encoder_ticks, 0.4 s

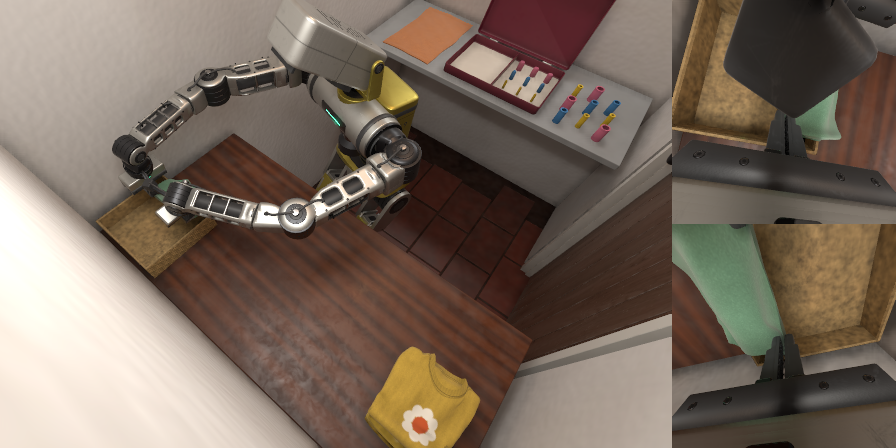R joints 90 14 -93 41 81 -88 -82, 628 -203 927, 9 -17 -98, 95 32 3, 4. L joints 81 1 -78 49 -91 66 -28, 590 -84 929, 15 -47 -87, -95 -31 0, 2. Torso joints 386. Base. Camera 522 611 1811, -30 -41 -86, -84 54 3
3074,2211,988,2510,2974,1045,1119,4,2972,2063,1164,2606,1013,2804,1730,2,386,0,0,2048

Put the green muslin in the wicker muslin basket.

3040,2173,1004,2429,2937,1174,1098,6,2964,2016,1148,2484,979,2737,1656,0,386,0,0,2048
